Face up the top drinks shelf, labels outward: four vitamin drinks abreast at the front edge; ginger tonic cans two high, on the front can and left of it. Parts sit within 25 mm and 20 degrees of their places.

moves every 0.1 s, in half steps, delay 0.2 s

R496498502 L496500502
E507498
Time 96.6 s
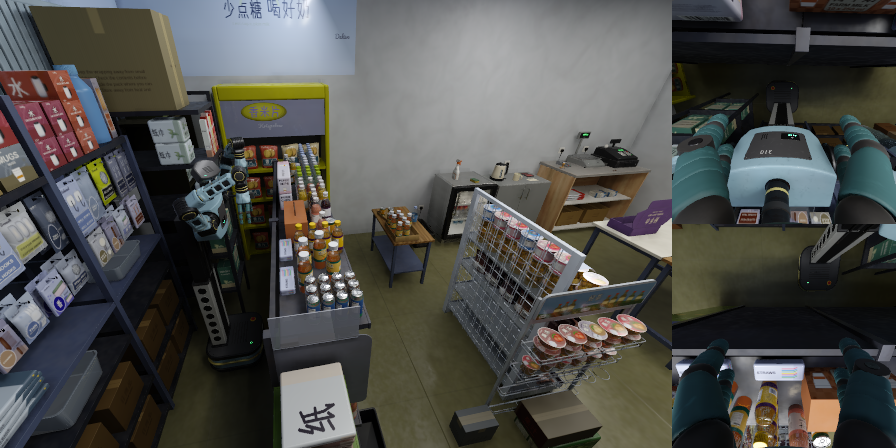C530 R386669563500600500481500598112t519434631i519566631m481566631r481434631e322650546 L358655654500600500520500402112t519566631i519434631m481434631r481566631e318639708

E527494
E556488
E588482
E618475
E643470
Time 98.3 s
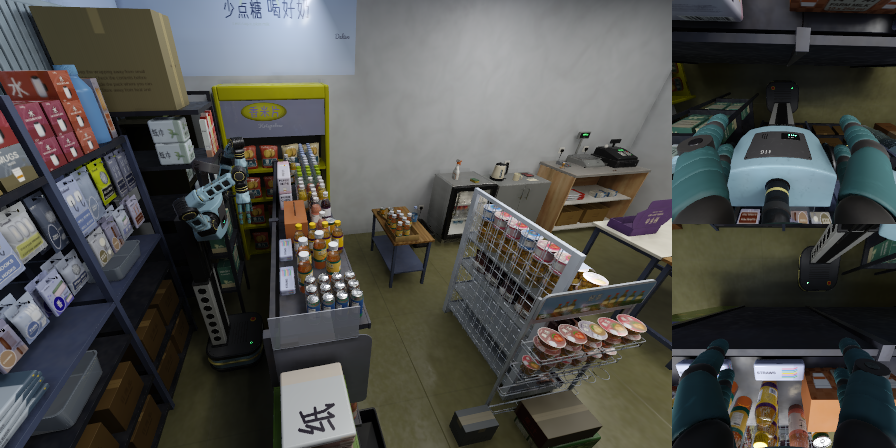C530 R386669563500600500481500598112t519434631i519566631m481566631r481434631e322650546 L358655654500600500520500402112t519566631i519434631m481434631r481566631e318639708

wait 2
R511498504498504496500t500511500i500490500m500490500r500510500
R530496505498510492500t500512500i500488500m500488500r500512500
R558492504497520490500t500511500i500489500m500489500r500511500
R581488504498528487500t500510499i500490499m500490499r500510499e552484532
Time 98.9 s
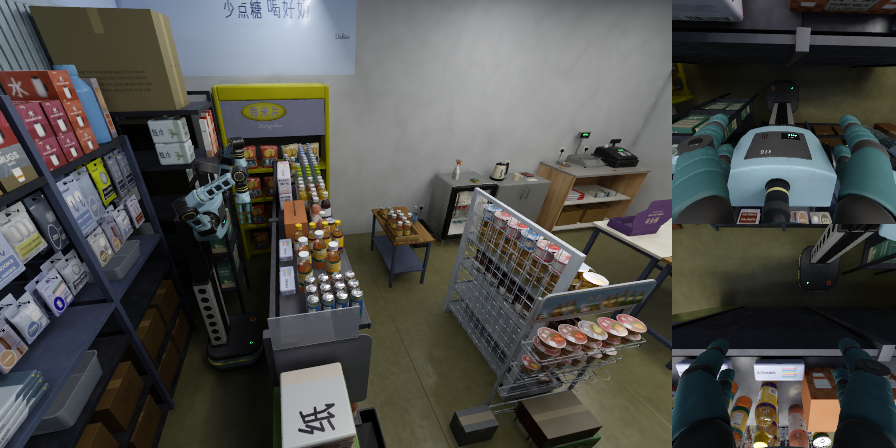C530 R387669563500600500481500598110t519437632i519564632m481564632r481436632e322650546 L358655654500600500520500402112t519566631i519434631m481434631r481566631e318639708

R581488504497530490500t500511500i500490500m500490500r500510500e562490529
R567490504498526492500t500511500i500489500m500489500r500511500e554496522
R539492503499518494500t500512500i500489500m500489500r500511500 L496500502
Rt500511500i500489500m500489500r500511500
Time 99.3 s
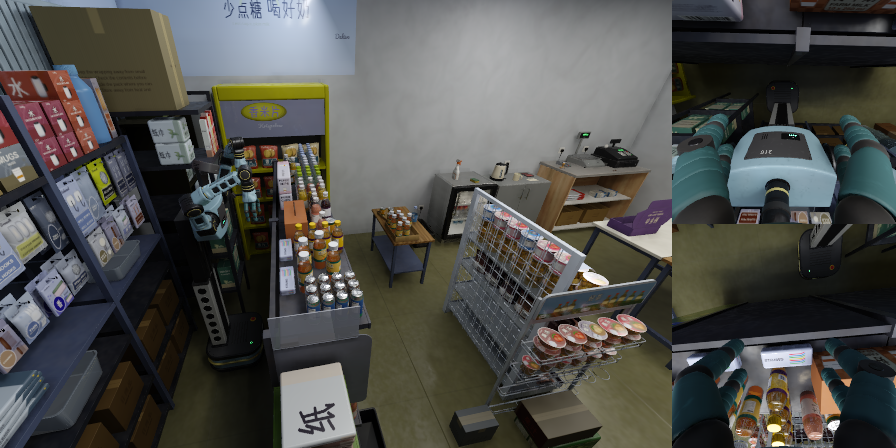C530 R398667563505600498493502600081t519453631i519549631m481549631r481451631e329648550 L358655654500600500520500402112t519566631i519434631m481434631r481566631e318639708

R501496502t500511500i500489500m500489500r500511500
Rt500505500i500489500m500489500r500511500
Rt500504500i500495500m500495500r500505500
Rt500501500i500499500m500499500r500501500
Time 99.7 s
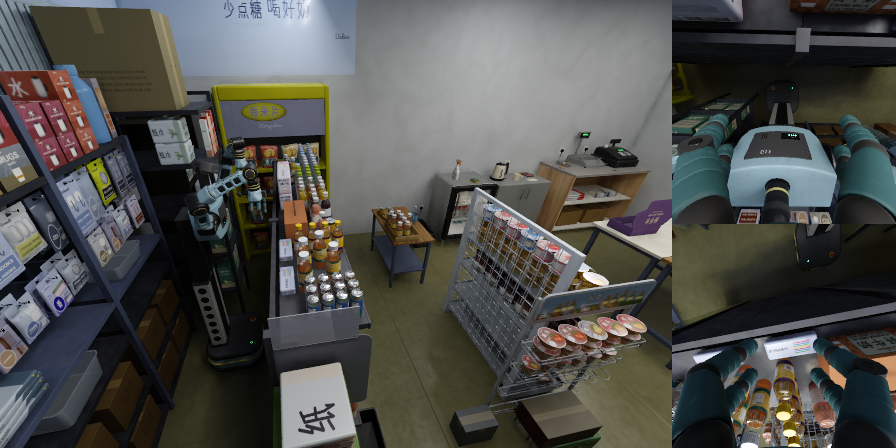C530 R403667563507600498501502600054t519467631i519537631m481537631r481463631e333648552 L359655654500600500520500402112t519566631i519434631m481434631r481566631e318638708

Rt500506499i500493499m500493499r500507499
Rt500501500i500499500m500499500r500501500
R496498504t500505499i500492498m500492498r500508498
Rt500498500i500501500m500501500r500499500
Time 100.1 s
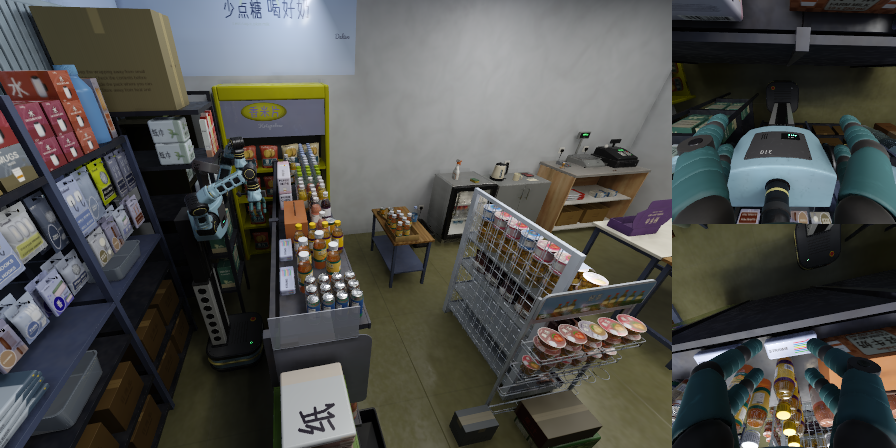C530 R403666563507600498501502600043t519471631i519531631m481531631r481469631e333647552 L358655654500600500520500402112t519566631i519434631m481434631r481566631e318638708

Rt500498500i500501500m500501500r500499500
hold
hold
hold
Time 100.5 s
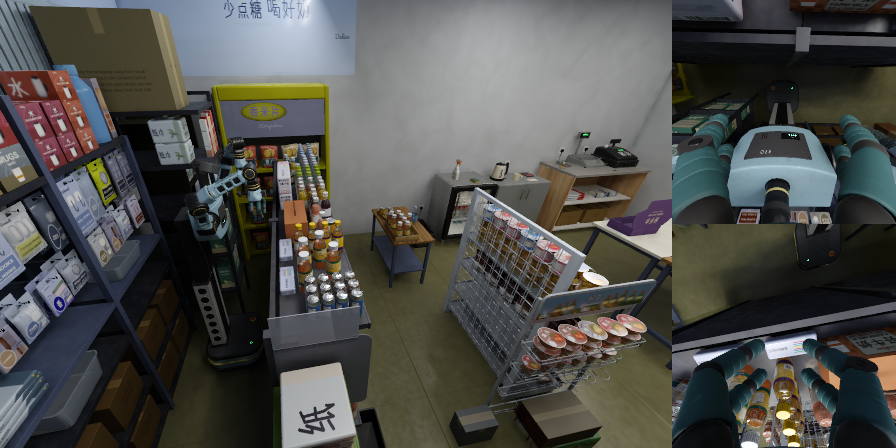C530 R403666563507600498501502600040t519472631i519528631m481528631r481472631e333647552 L358655654500600500520500402112t519566631i519434631m481434631r481566631e318638708

hold
B499497504
B498491511
B497483519
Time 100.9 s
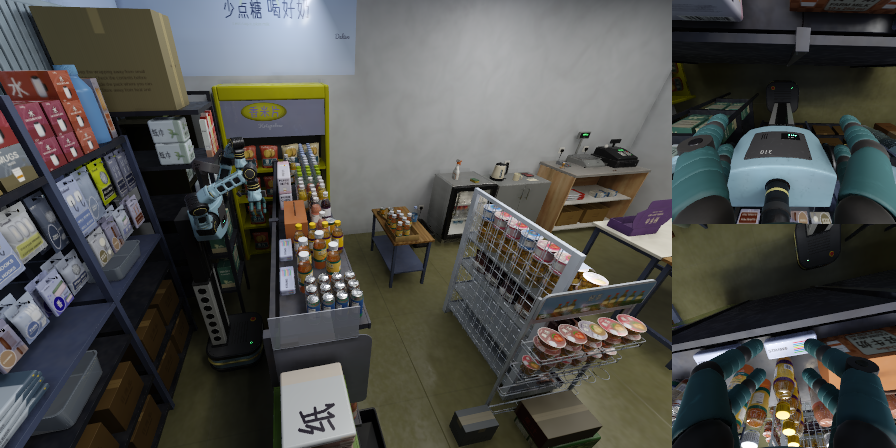C530 R403666563507600498501502600041t519471631i519529631m481529631r481471631e333647552 L358655654500600500520500402112t519566631i519434631m481434631r481566631e318638707

B496476527
B495469534
B494463542
B494458548
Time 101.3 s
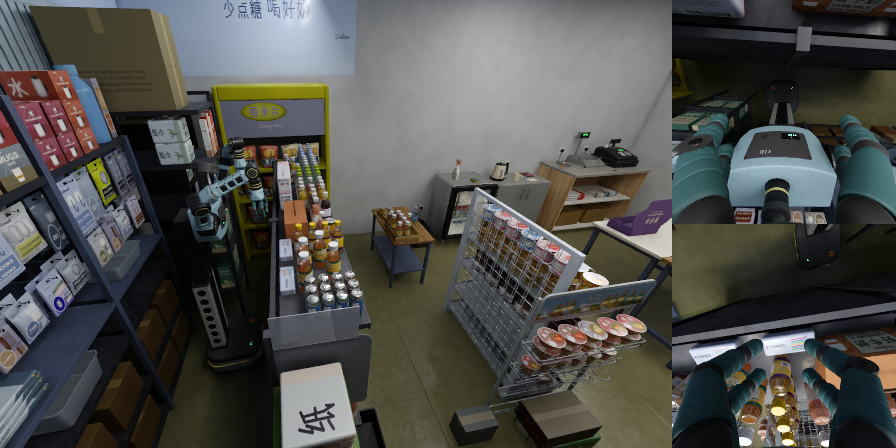C530 R407666564508600498497503600041t519471631i519529631m481529631r481471631e337647548 L357655653500600499524499403112t519566631i519434631m481434631r481566631e315638703

B493453554
B493448559
B493445563
B493442566
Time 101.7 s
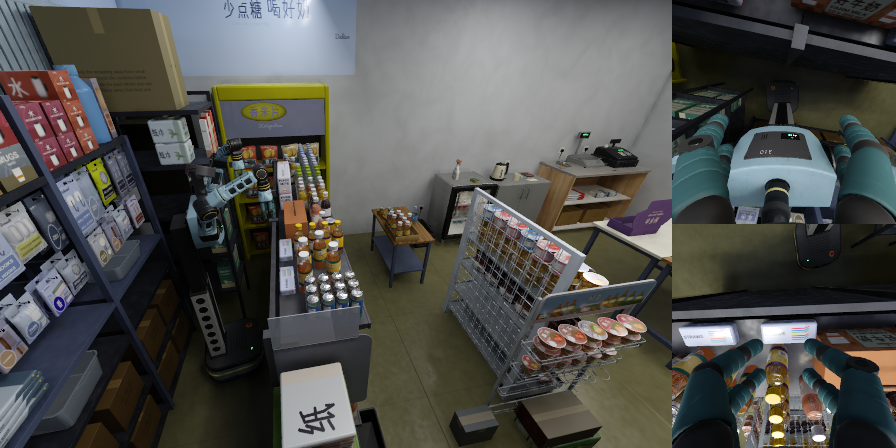C530 R418666563508600499483502599041t519471631i519529631m481529631r481471631e351647539 L357655644500600500537500407112t519566631i519434631m481434631r481566631e309638689

B492440568
B491438570
B492438571
B492438570
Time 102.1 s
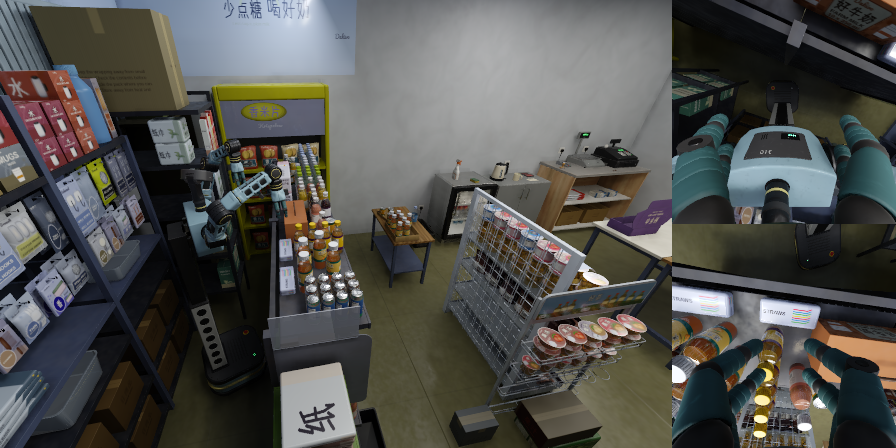C530 R433666565508600500466502594041t519471631i519529631m481529631r481471631e371647529 L359655634500600500553500415112t519566631i519434631m481434631r481566631e302638669

B492440569
B492442566
B493445563
B493448558
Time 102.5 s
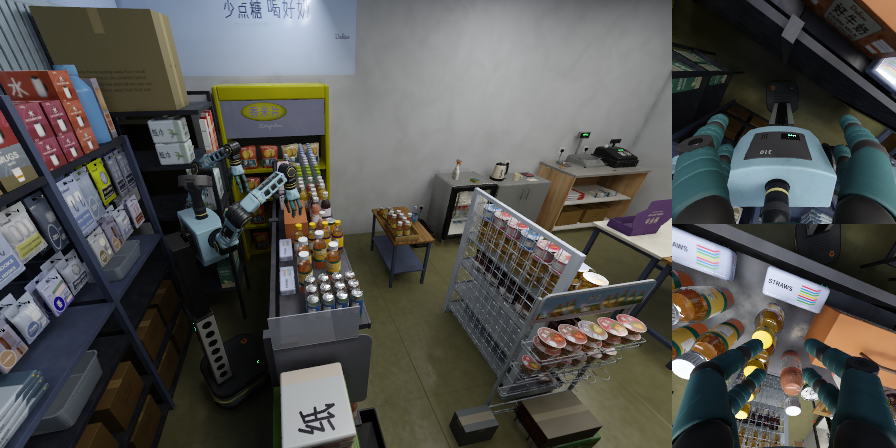C530 R449666570507600502448502585041t519471631i519529631m481529631r481471631e395647523 L362655622500600500569500428112t519566631i519434631m481434631r481566631e300638646

B493453554
B494458548
B495464541
B495470534
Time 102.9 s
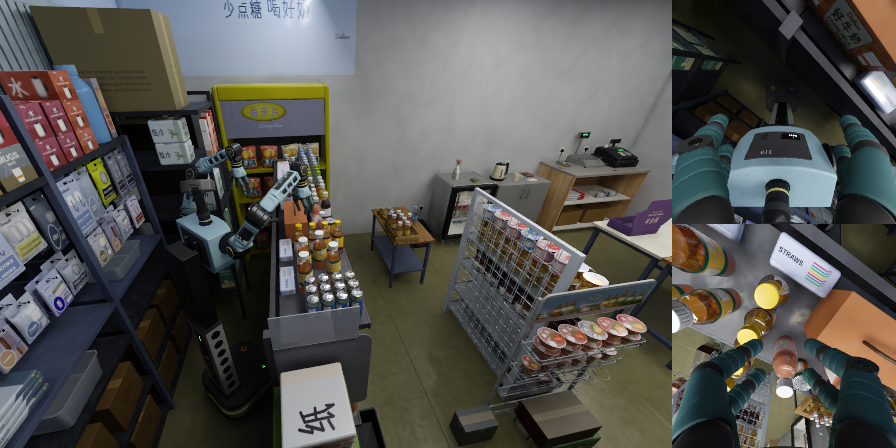C530 R461666577507600503434502575041t519471631i519529631m481529631r481471631e416647521 L367655614500600500580500440112t519566631i519434631m481434631r481566631e301638627

B496477527
B497484519
B498491510
hold
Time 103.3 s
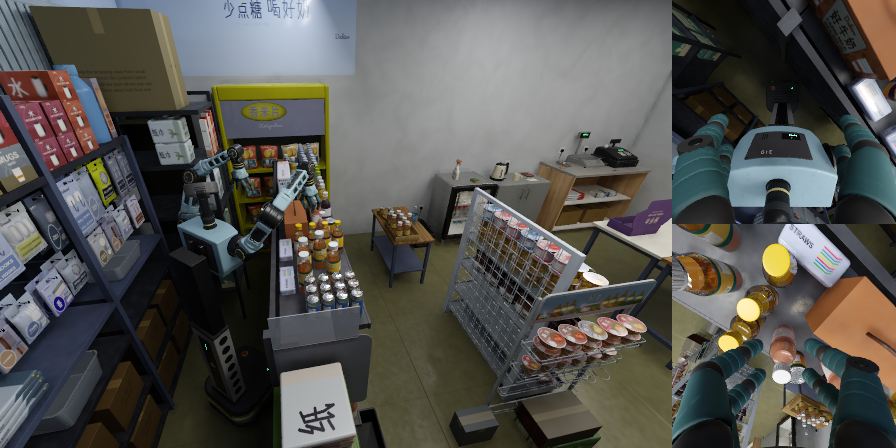C530 R468667582506600504427502568041t519471631i519529631m481529631r481471631e429647522 L371655609500600500586500449112t519566631i519434631m481434631r481566631e303638616

hold
hold
hold
hold
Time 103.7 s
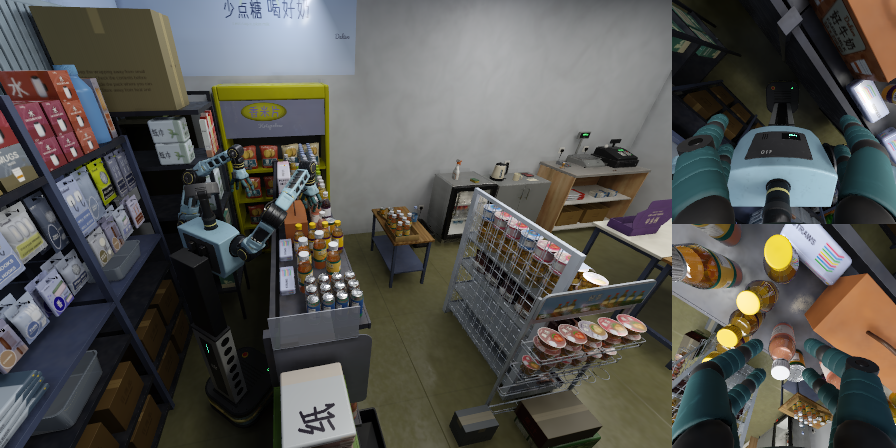C530 R469666583507600504425502566041t519471631i519529631m481529631r481471631e431647522 L371655608500600500587500450112t519566631i519434631m481434631r481566631e304638613

hold
hold
hold
hold
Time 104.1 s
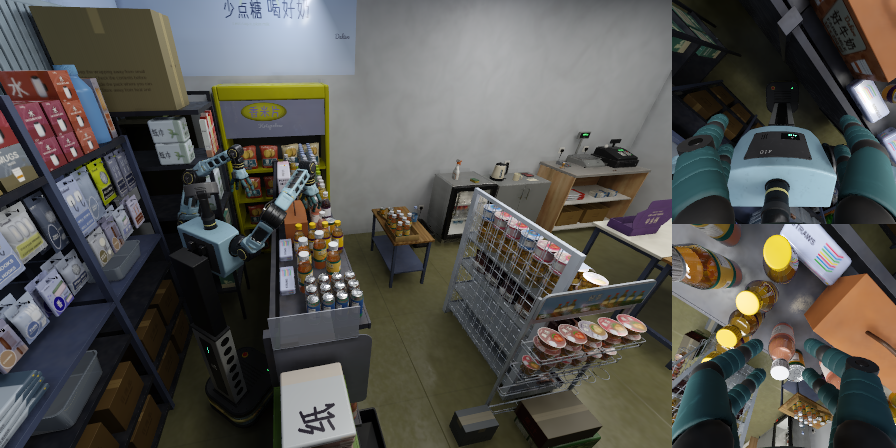C530 R469666583507600504425502567041t519471631i519529631m481529631r481471631e431647522 L371655608500600500587500450112t519566631i519434631m481434631r481566631e304638613

E499500
E489500
E468500
E440500
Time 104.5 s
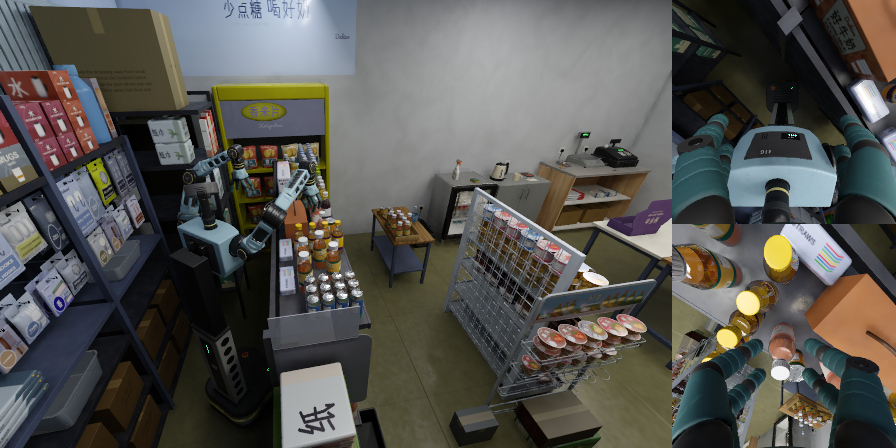C530 R469666583507600504425502567041t519471631i519529631m481529631r481471631e431647522 L370655608500600500587500450112t519566631i519434631m481434631r481566631e304638613

E409500
E381500
E357500
E339500
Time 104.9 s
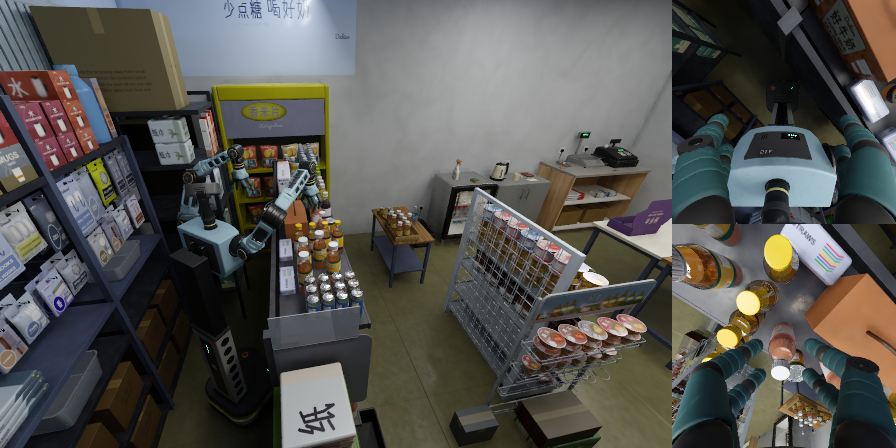C530 R469666583507600504425502567041t519471631i519529631m481529631r481471631e431647522 L371655608500600500587500450112t519566631i519434631m481434631r481566631e304638613

E328500
E324500
E328500
E340500
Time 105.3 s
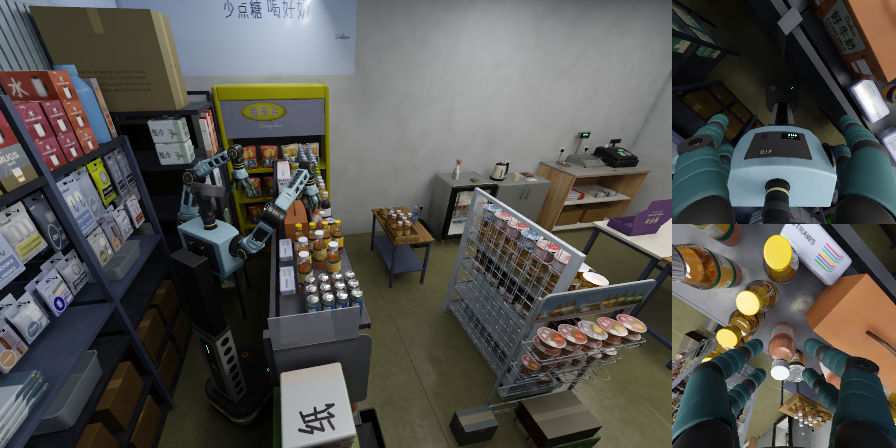C530 R469666583507600504425502567041t519471631i519529631m481529631r481471631e431647522 L371655608500600500587500450112t519566631i519434631m481434631r481566631e304638613

E359500
E383500
E413500
E445500
